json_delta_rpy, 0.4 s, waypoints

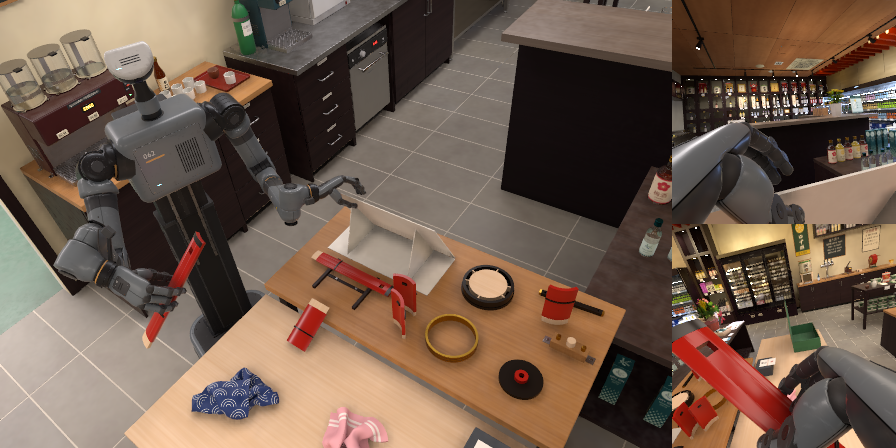R 628 -203 465, -1 74 -67, 100 0 -1, 23, tips 21 16 126, 26 70 127, 6 40 103, -15 69 123. L 461 440 263, 51 55 -66, 25 -83 -50, 34, tips 17 -22 124, 26 -72 125, 6 -72 124, -15 -72 121. Base. Camera 1557 -249 1361, -64 35 -68, 57 82 -12

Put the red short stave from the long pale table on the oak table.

{"right": {"position": {"x": 0.3, "y": -0.1, "z": 0.1}, "grip": 0.08, "thumb": {"thumb_x": -0.1, "thumb_y": 15.5, "thumb_z": -1.6}, "index": {"index_x": -0.8, "index_y": -9.0, "index_z": -1.0}, "middle": {"middle_x": 0.0, "middle_y": 2.0, "middle_z": 1.9}, "ring": {"ring_x": 0.6, "ring_y": -6.2, "ring_z": -1.2}}, "left": {"position": {"x": 5.4, "y": 5.1, "z": -13.8}, "thumb": {"thumb_x": 0.0, "thumb_y": 0.2, "thumb_z": 0.0}, "index": {"index_x": -0.1, "index_y": 0.6, "index_z": 0.1}, "middle": {"middle_x": 0.0, "middle_y": 0.2, "middle_z": 0.1}, "ring": {"ring_x": -0.4, "ring_y": 0.1, "ring_z": 0.0}}}
